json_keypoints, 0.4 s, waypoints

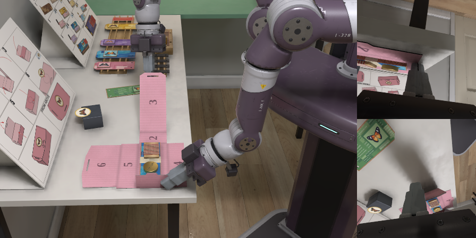R 246 -464 105, 21 27 -94, -63 77 8, 0. L 430 -154 20, 61 -48 -64, 62 78 0, 0. Base. Camera 874 397 726, -53 -61 -59, -76 65 1
{"right": {"points": [221.1, -495.8, 218.2, 252.3, -471.4, 104.5, 239.7, -455.9, 106.1]}, "left": {"points": [357.8, -96.1, 96.7, 436.8, -145.6, 20.4, 424.1, -161.6, 20.4]}, "base": [0.0, 0.0, 0.000]}

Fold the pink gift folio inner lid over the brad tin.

{"right": {"points": [268.7, -426.9, 220.7, 323.1, -396.8, 115.0, 284.0, -365.6, 115.6]}, "left": {"points": [357.7, -96.3, 96.3, 436.2, -146.2, 19.9, 423.8, -161.9, 19.9]}, "base": [-0.1, -0.3, 0.001]}
